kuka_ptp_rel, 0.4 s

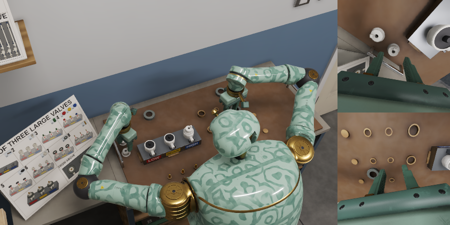R joints 126 45 -89 120 -110 117 27, 445 -167 145, 1 1 -100, -18 98 1, 39. L joints 95 58 -65 111 140 -135 37, 503 295 81, 1 1 -100, -91 -42 -1, 48. Torso joints 176. Base. Camera -351 480 1348, 58 -26 -78, -40 -91 1

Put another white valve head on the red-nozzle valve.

R: PTP_REL {A1 -0.04, A2 0.17, A3 -0.04, A4 0.13, A5 -0.04, A6 -0.05, A7 -0.02}
L: PTP_REL {A1 -0.70, A2 -0.05, A3 0.17, A4 -0.08, A5 -0.64, A6 0.36, A7 -0.48}
